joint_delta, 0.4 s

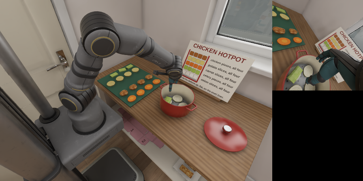R joints 63 26 40 111 25 25 -68, 489 -140 139, 0 0 -100, 95 30 0, 62, tips 13 2 105, 18 76 106, 3 77 105. Torso joints 572. Base. Camera -33 -431 625, 49 56 -67, 72 -69 -4

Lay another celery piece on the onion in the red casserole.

R286457426530457411711500t500500500i500500500m500499500 B500500500
